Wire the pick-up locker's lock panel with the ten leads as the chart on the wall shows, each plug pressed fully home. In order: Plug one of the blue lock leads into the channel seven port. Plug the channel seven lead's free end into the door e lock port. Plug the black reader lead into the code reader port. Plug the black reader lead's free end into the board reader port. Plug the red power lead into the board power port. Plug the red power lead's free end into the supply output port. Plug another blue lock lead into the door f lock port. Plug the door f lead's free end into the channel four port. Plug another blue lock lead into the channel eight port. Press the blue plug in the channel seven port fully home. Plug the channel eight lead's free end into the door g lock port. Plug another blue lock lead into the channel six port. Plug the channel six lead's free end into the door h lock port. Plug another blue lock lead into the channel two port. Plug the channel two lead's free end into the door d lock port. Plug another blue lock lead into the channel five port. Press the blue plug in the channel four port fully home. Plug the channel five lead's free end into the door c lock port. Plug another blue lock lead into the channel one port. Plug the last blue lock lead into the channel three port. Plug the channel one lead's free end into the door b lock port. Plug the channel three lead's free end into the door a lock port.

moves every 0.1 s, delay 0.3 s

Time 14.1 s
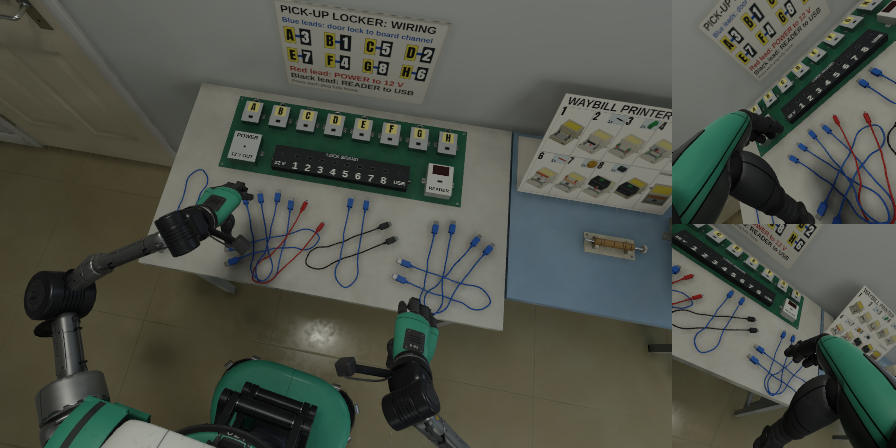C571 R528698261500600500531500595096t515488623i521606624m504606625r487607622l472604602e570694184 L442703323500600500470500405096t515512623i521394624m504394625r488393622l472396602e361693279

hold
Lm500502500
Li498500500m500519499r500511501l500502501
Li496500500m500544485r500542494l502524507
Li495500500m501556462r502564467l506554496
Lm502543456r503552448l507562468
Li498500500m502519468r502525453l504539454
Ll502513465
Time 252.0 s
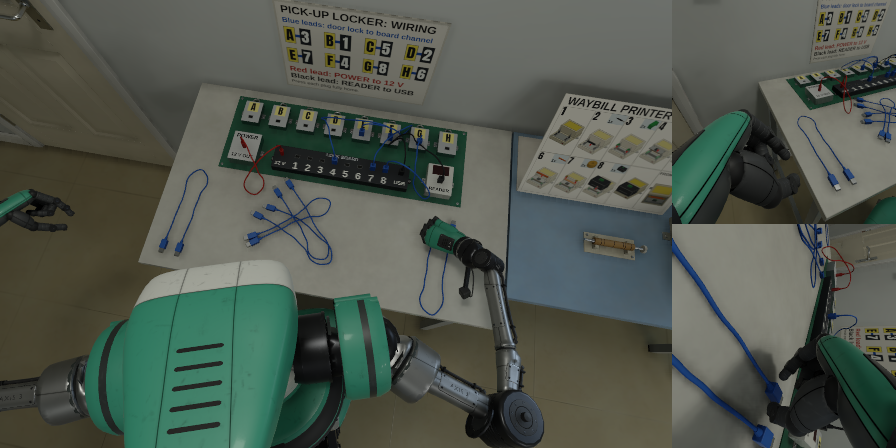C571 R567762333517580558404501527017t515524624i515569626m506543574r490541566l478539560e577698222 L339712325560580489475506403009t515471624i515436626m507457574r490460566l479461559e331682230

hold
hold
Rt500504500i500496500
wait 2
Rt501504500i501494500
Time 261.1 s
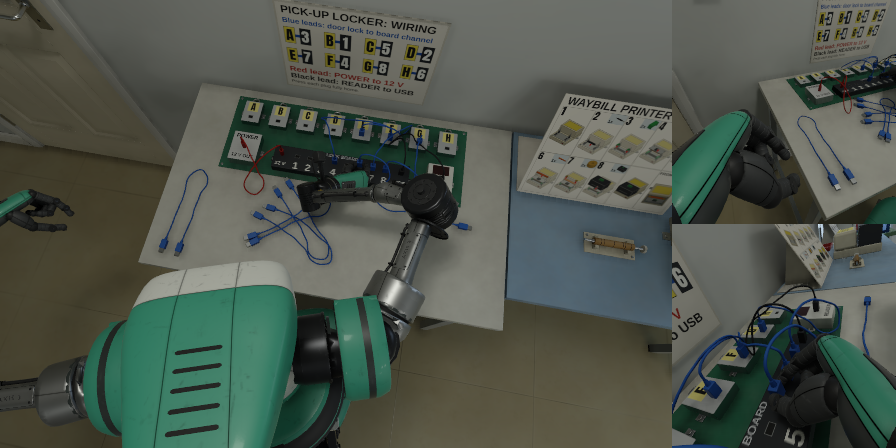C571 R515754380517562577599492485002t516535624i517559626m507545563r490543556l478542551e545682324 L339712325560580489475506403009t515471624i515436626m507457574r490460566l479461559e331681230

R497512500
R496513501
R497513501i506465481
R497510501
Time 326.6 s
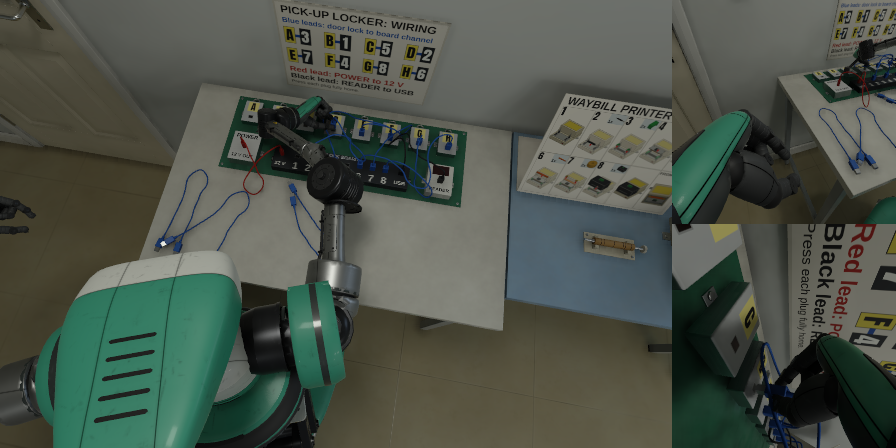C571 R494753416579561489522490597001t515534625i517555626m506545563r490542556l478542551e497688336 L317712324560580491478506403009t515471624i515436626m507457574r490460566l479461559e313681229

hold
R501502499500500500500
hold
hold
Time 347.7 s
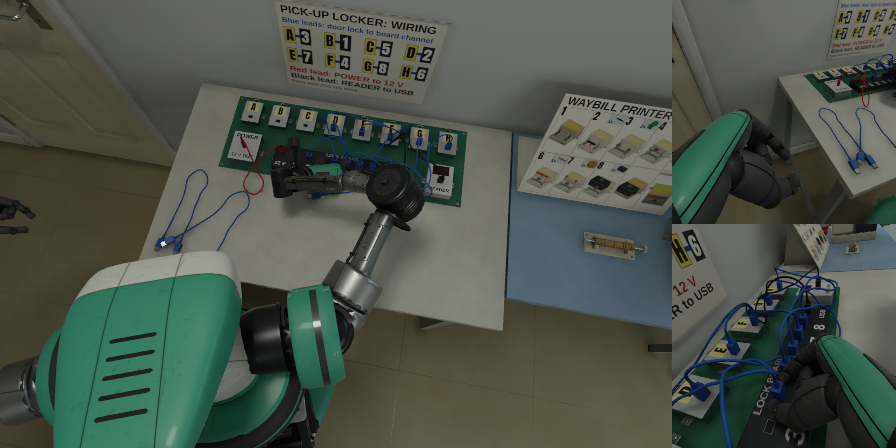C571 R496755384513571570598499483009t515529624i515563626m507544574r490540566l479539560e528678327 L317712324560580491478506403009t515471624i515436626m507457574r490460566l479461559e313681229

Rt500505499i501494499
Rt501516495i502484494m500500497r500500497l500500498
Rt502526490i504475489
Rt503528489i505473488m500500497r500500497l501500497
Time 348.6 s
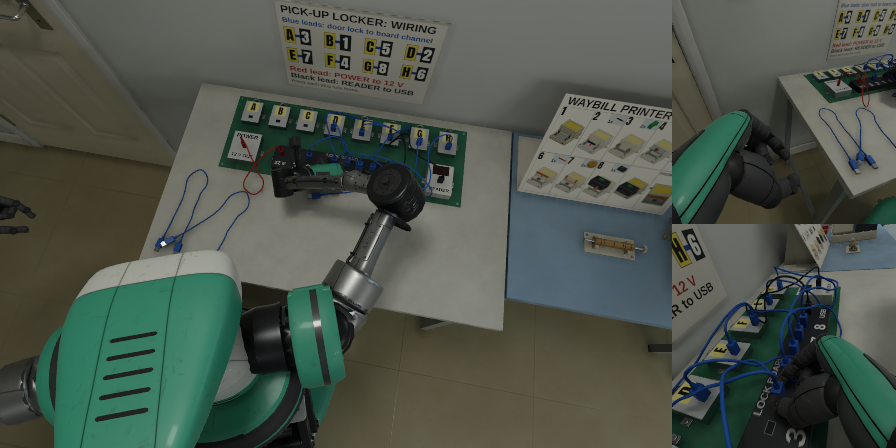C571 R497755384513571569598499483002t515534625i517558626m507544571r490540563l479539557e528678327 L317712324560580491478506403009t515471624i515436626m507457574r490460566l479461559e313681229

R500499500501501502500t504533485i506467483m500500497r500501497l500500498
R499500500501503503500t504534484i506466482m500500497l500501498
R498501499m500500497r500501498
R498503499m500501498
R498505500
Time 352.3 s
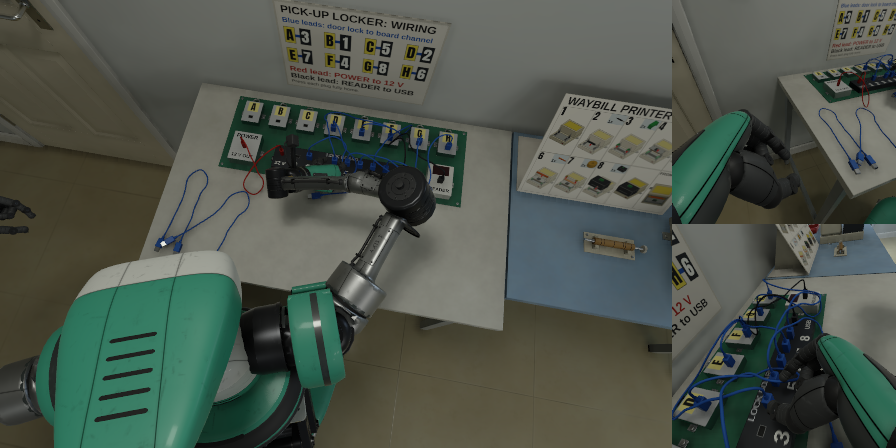C571 R495741376511571570597509476013t515527624i515567625m506543574r490540566l478539559e534673322 L317712324560579491478506403009t515471624i515436626m507457574r490460566l479461559e313681229

R500487497502524528500
R500486498502525527500
R500488498500527526500
R499488498500529524500
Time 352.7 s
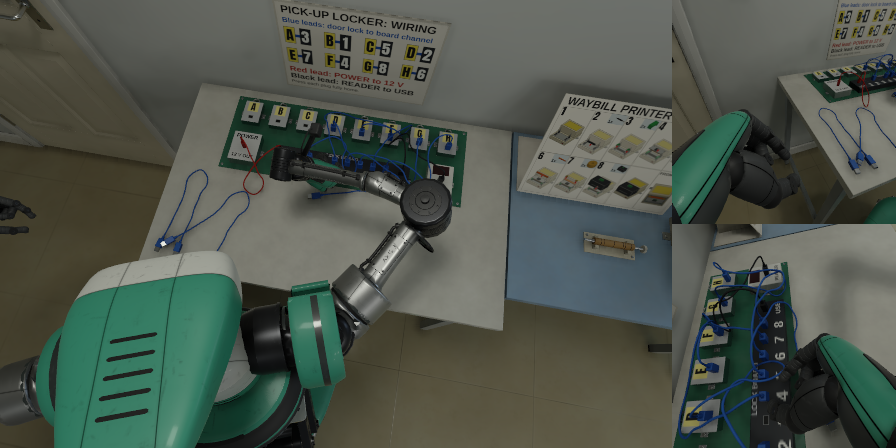C571 R494734374504572570573545449013t515527624i515566625m506543574r490540566l478539560e542672315 L317712324560579491478506403009t515471624i515436626m507457574r490460566l479461559e313681229

R499489499499530522500
R498489499498530521500
R498489498498531521500e506499494
R498490497497532520500e507499492
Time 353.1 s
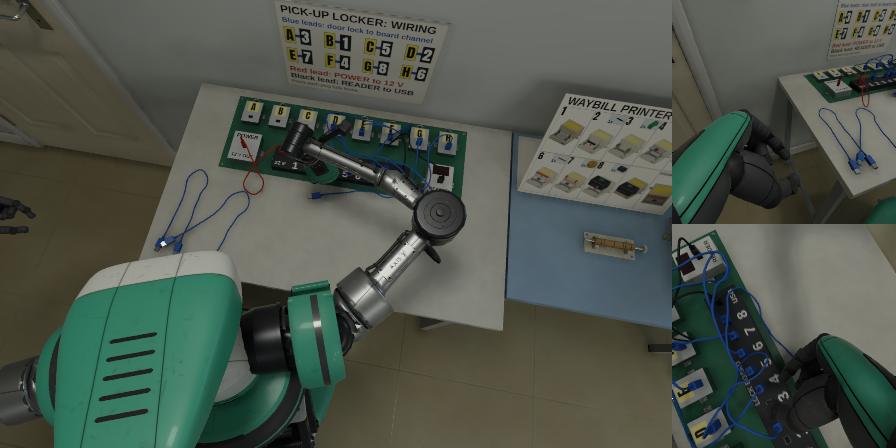C571 R494729373507573568534562430013t515527624i515566625m506543574r490540566l478539560e546674312 L317712324560580491478506403009t515471624i515436626m507457574r490460566l479461559e313681229

R498491496496532518500e506500493
R497492495495532517500
R496493494495533516500
R496496494494533515500
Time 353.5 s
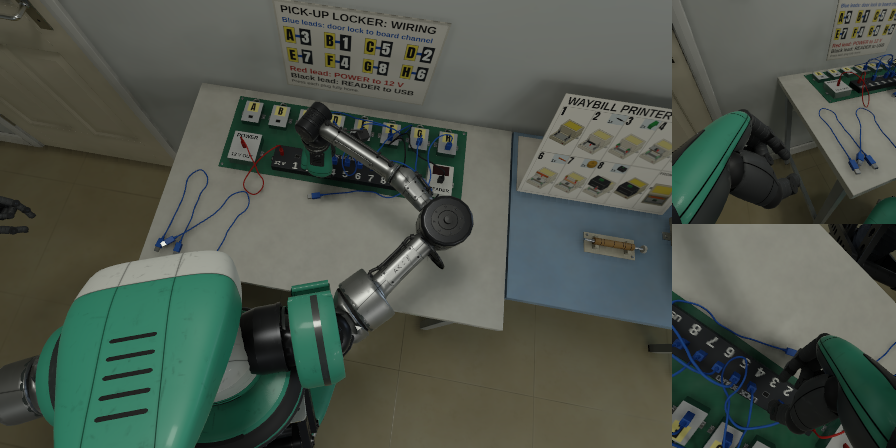C571 R493725372516580558476560424013t515527624i515566625m506543574r490540566l478539560e549674309 L317712324560580491478506403009t515471624i515436626m507457574r490460566l479461559e313681229

R497498494494533515500
R497500494493534514500
R498502494492534514500
R498505495492534514500
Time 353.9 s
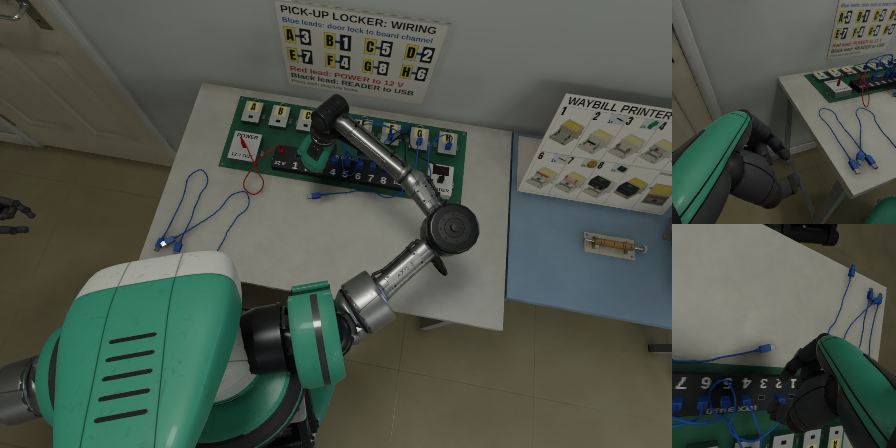C571 R492724369522588542431544442013t515527624i515566625m506543574r490540566l478539560e552676306 L317712324560579491478506403009t515471624i515436626m507457574r490460566l479461559e313681229

R499506496491533513500e510506486
R499507497491533513500e509504486
R500508499491534513500
R501510499490534513500
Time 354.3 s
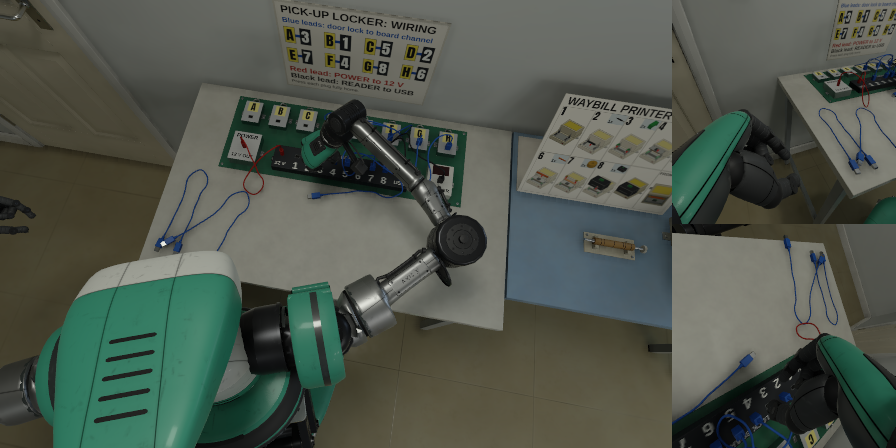C571 R491725366520596520405524479013t515527624i515566625m506543574r490540566l478539560e556679300 L317712324560580491478506403009t515471624i515436626m507457574r490460566l479461559e313681229

R502510499490533514500
R502511500490533514500
R502511500489533514500
R502512500489532514500
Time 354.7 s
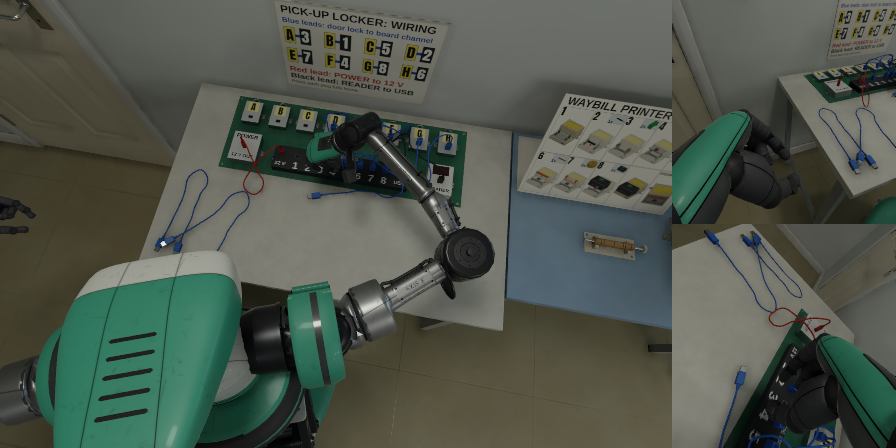C571 R490729364506600499403506525013t515527624i515566625m506543574r490540566l478539560e559682294 L317712324560580491478506403009t515471624i515436626m507457574r490460566l479461559e313681229

R503513500489532515500
R503514500490532515500
R503516499489532516500
R502517499489531517500
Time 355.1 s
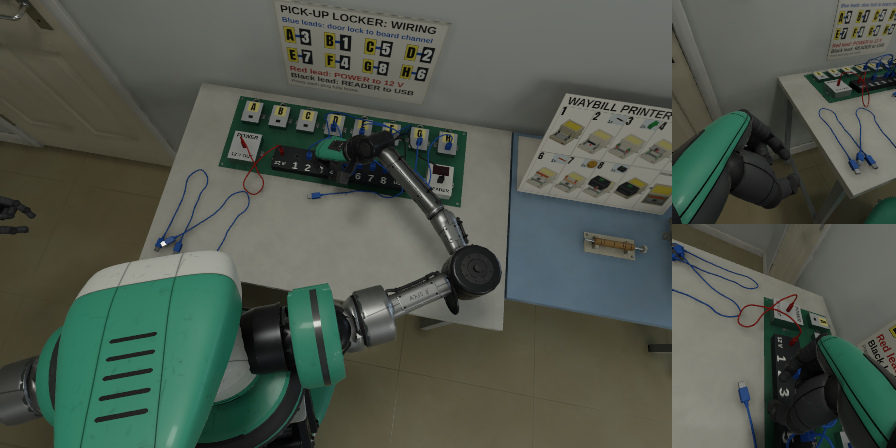C571 R490734364482597486425496566013t515527624i515566625m506543574r490540566l478539560e563685286 L317712324560580491478506403009t515471624i515436626m507457574r490460566l479461559e313681229

R502518499490529517500
R501518498491526516500
R499519497492521514500
R497520498494516511500
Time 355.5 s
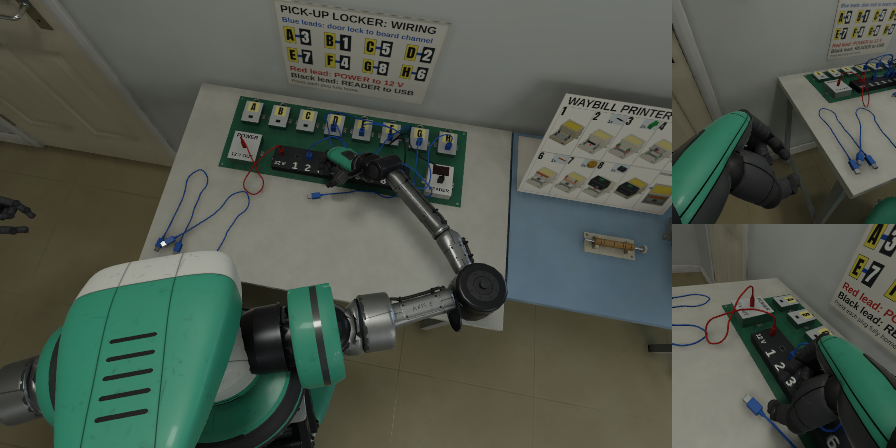C571 R490741364454587485462495592013t515527624i515566625m506543574r490540566l478539560e565687277 L317712324560580491478506403009t515471624i515436626m507457574r490460566l479461559e313681229

R495521499497509506500
R494519499499504502500
R495512500
R498505500
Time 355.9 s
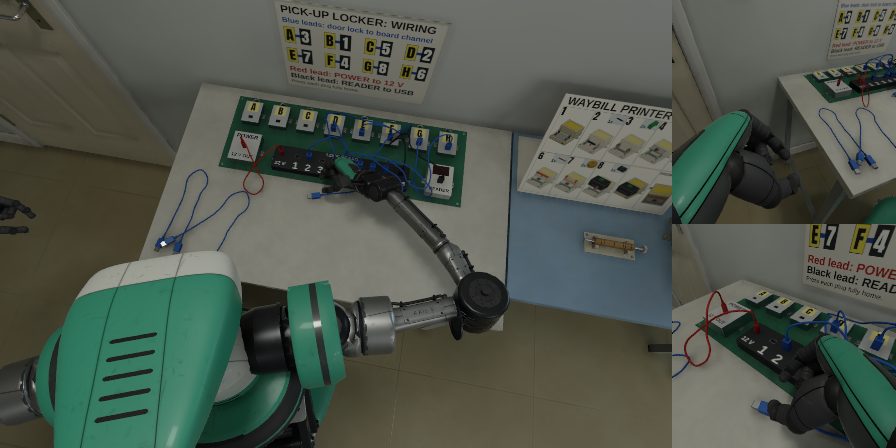C571 R488748363438578491485500599013t515527624i515566625m506543574r490540566l478539560e566688275 L317712324560580491478506403009t515471624i515436626m507457574r490460566l479461559e313681229

R500500500
hold
R500501500t500497500i500503500
R499510499
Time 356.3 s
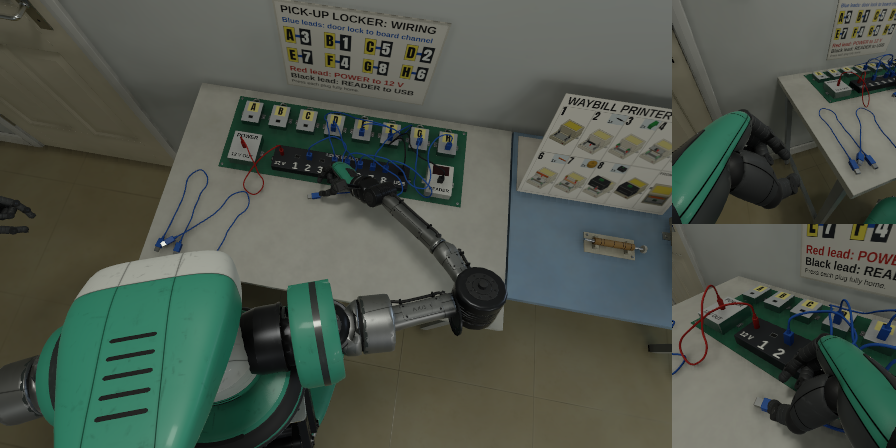C571 R487752363437578491486500599013t515527624i515566625m506543574r490540566l478539560e565688276 L317712324560580491478506403009t515471624i515436626m507457574r490460566l479461559e313681229

R496519498
R494524497
R494523497500500501500
R495519497
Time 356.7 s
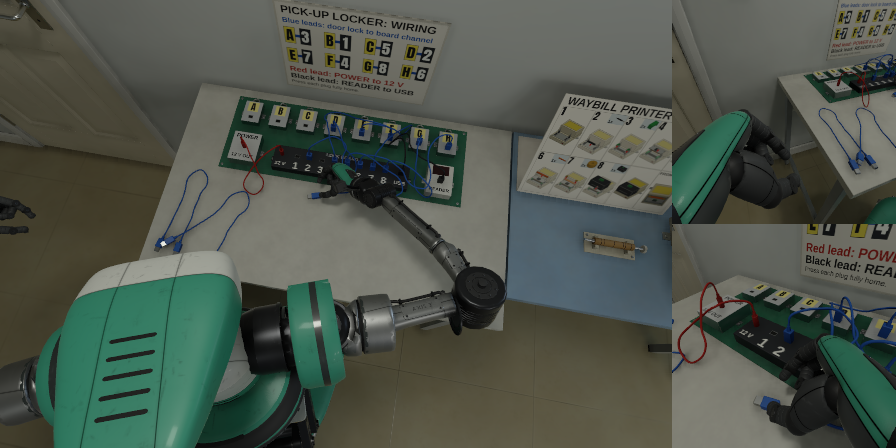C571 R486755362437578491486500599017t515524624i515569625m506543574r490540566l478539560e565688278 L317712324560580491478506403009t515471624i515436626m507457574r490460566l479461559e313681229

R496514498
R497507499
hold
R500502500
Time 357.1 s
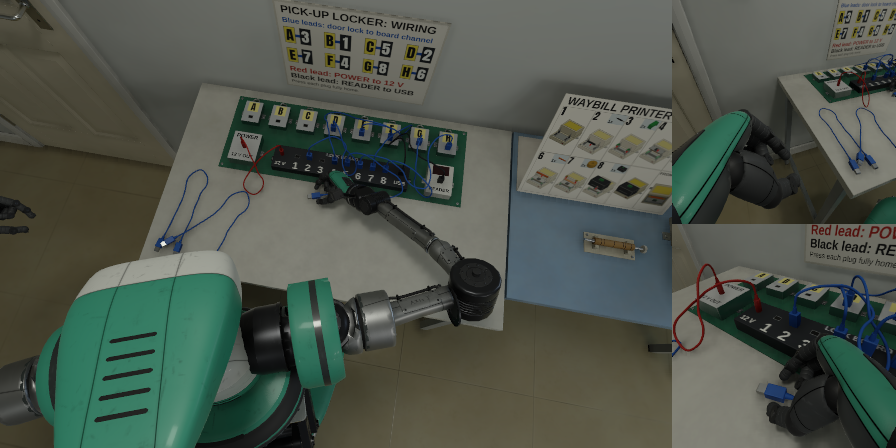C571 R484763361437577491486500599017t515524624i515569625m506543574r490540566l478539560e564689282 L317712324560580491478506403009t515471624i515436626m507457574r490460566l479461559e313681229

hold
hold
Rt498502500i500498500
Rt499504500i500496500
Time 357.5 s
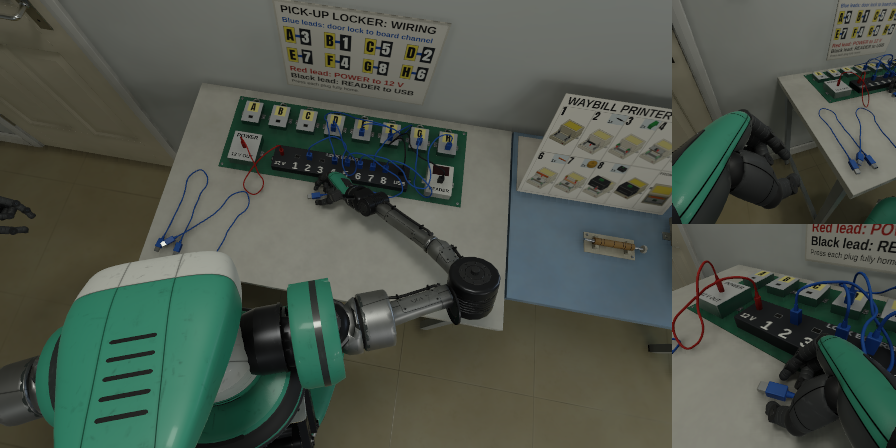C571 R484764361437577491486500599017t517524624i515569625m506543574r490540566l478539560e564690282 L317712324560580491478506403009t515471624i515436626m507457574r490460566l479461559e313681229

hold
Ri500496500
Rt498504500i500496500
Rt498504500i500496500
Rt498504500i500495500
Rt498505500i500495500
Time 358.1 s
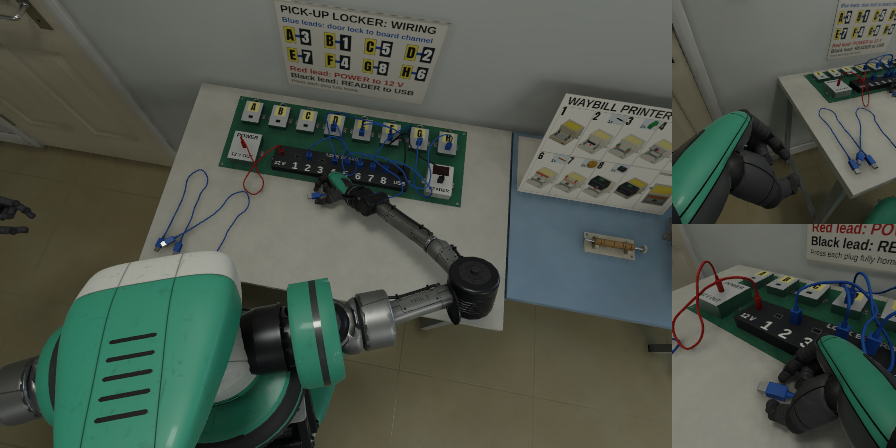C571 R484764361437577491486500599012t517527624i516565625m506543574r490540566l478539560e564690282 L317712324560580491478506403009t515471624i515436626m507457574r490460566l479461559e313681229

Rt498505500i500495500
Rt498505500i500494500
Rt498506500i501494500
Rt498506498i501494498
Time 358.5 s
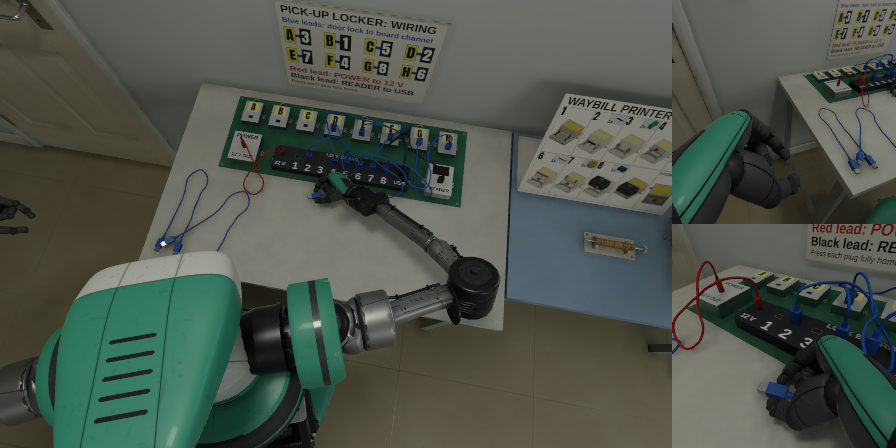C571 R484763361437577491486499599006t517530625i516561626m506543574r490540566l478539560e564690282 L317712324560580491478506403009t515471624i515436626m507457574r490460566l479461559e313681229

Rt499516495i502485494m500500498r500500497l501501498
Rt500524490i504477489m500500497
Rt501527489i505476489r500500497l501500497
Rt501527489i505475489m500500497r500500497l501500497
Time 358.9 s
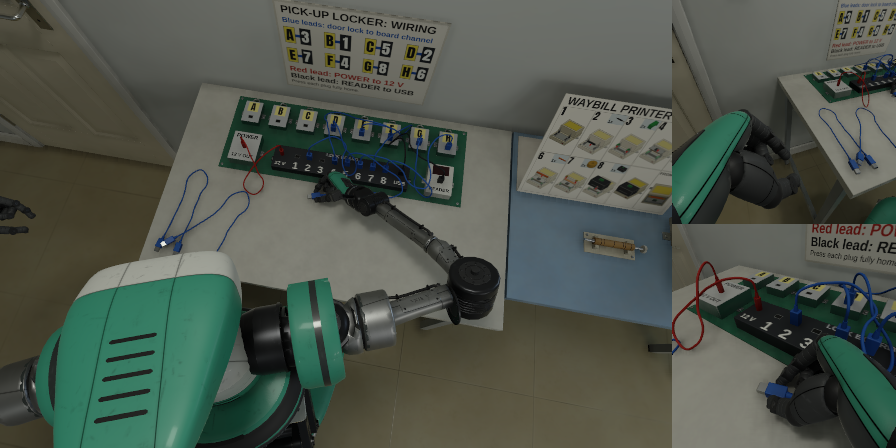C571 R484763361437577491486499599004t517532625i516558626m506543574r490540566l479539559e564690282 L317712324560580491478506403009t515471624i515436626m507457574r490460566l479461559e313681229

Rm500500497r500500497
Rm500500497r500500497l500500498
Rm500500497r500500497l500500498
R500500500
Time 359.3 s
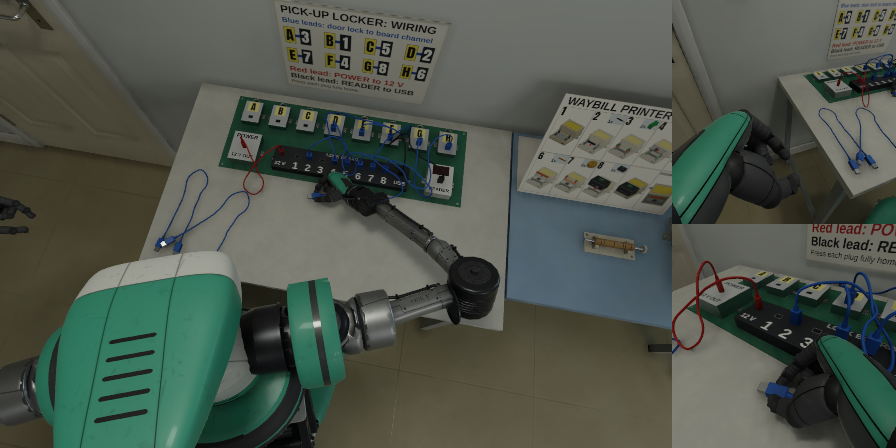C571 R484764361437577492486499599003t517533625i516557625m506544569r490540561l479540555e564690282 L317712324560580491478506403009t515471624i515436626m507457574r490460566l479461559e313681229

R500490500m500500497r500501497l500501498
R500477500500499499500
R500465503504496496500t500523491i504478490m500500497l500501498
R500460505508492492500t500520493i503480492m500500497r500501498
R500457506512487488500t501522491i504478490m500501498l500501499
